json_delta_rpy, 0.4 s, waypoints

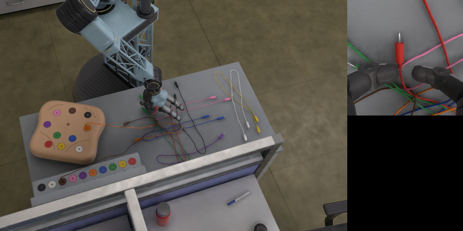R 195 529 22, -4 7 -100, -46 88 9, 16, tips 0 -21 158, 30 124 157, 0 19 160, -30 124 157. Base. Camera 952 1186 1811, -39 -28 -88, -67 74 6

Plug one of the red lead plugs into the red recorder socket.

{"arm": {"position": {"x": -7.7, "y": -10.0, "z": -15.7}, "rotation": {"roll": 0.3, "pitch": 0.0, "yaw": -3.0}, "thumb": {"thumb_x": 0.0, "thumb_y": -0.5, "thumb_z": 0.0}, "index": {"index_x": 0.0, "index_y": 0.1, "index_z": -0.1}, "middle": {"middle_x": 0.0, "middle_y": 0.8, "middle_z": -0.1}, "ring": {"ring_x": 0.0, "ring_y": -0.3, "ring_z": 0.0}}, "base": {"forward": 0.1, "left": 0.0, "turn_left": 0.0}}
